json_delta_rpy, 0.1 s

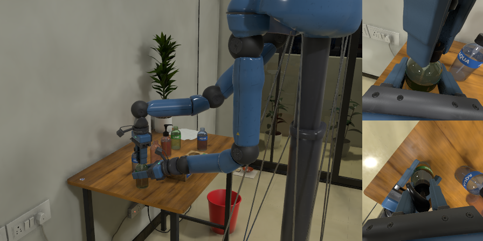R 524 158 880, 0 0 -100, 83 -56 0, 30. L 539 160 817, 95 13 -29, 14 -99 0, 60. Base. Camera -238 1370 1500, 41 -86 -30, -90 -43 1

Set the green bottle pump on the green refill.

{"right": {"grip": 0.48}, "left": {"grip": 0.53}}
